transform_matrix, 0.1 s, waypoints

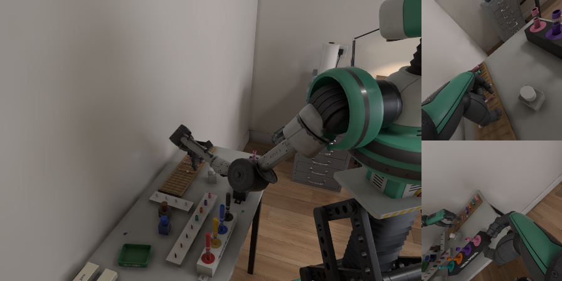R 472 106 104, -42 86 -30, 87 29 -40, 26, tips 15 27 124, 24 67 125, 6 68 125, -10 40 67, -21 39 60. L 481 448 44, 1 -1 -100, -78 62 -2, 23, tips 15 -21 124, 16 -74 126, 6 -44 74, -10 -41 66, -21 -39 60. Base. Camera -564 687 840, 81 -23 -54, -27 -96 0
right matrix: 0.255 0.870 -0.423 0.472 0.430 0.290 0.855 0.106 0.866 -0.400 -0.299 0.104; gripper: 0.026; thumb: 0.015 0.027 0.124; index: 0.024 0.067 0.125; middle: 0.006 0.068 0.125; ring: -0.010 0.040 0.067; little: -0.021 0.039 0.060
left matrix: -0.622 -0.783 0.010 0.481 -0.783 0.621 -0.012 0.448 0.003 -0.016 -1.000 0.044; gripper: 0.023; thumb: 0.015 -0.021 0.124; index: 0.016 -0.074 0.126; middle: 0.006 -0.044 0.074; ring: -0.010 -0.041 0.066; little: -0.021 -0.039 0.060
base: 0.000 0.000 0.000

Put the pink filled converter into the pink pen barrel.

right matrix: 0.248 0.874 -0.418 0.472 0.433 0.286 0.855 0.106 0.867 -0.393 -0.307 0.104; index: 0.023 0.067 0.125; little: -0.021 0.039 0.059
left matrix: -0.622 -0.783 0.001 0.480 -0.783 0.622 0.000 0.446 0.000 -0.001 -1.000 0.030; thumb: 0.016 -0.020 0.124; index: 0.016 -0.073 0.125; little: -0.021 -0.039 0.059
